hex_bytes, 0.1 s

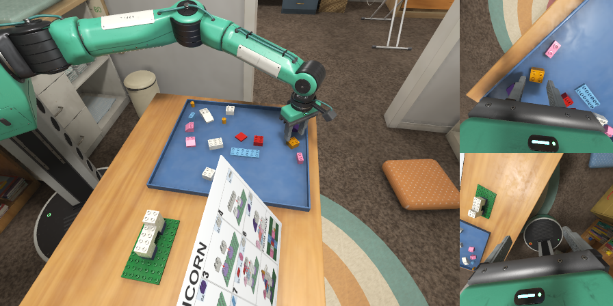R -506 296 137, 0 100 0, -87 0 -49, 110. L 193 562 545, 0 100 1, -88 1 -47, 46. Base. Camera 1398, -2 77 64, 100 3 0

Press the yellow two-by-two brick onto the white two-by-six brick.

8008008008008008000008077FE87E80080080095F800800800
